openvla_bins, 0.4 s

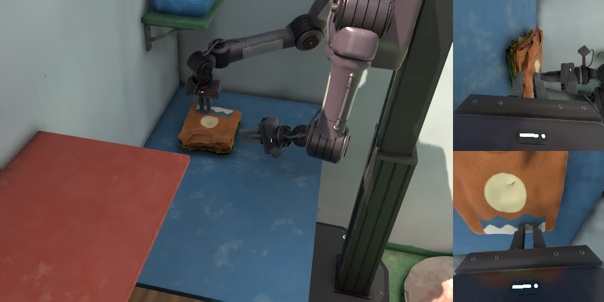R -74 -157 1615, 4 54 84, -98 -13 13, 13. L 57 -50 1502, -87 -3 49, -25 -84 -48, 17. Base. Camera 987, 2 -77 -64

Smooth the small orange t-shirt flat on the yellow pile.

128 137 138 128 128 128 31 128 128 128 128 128 128 39 128 128 128
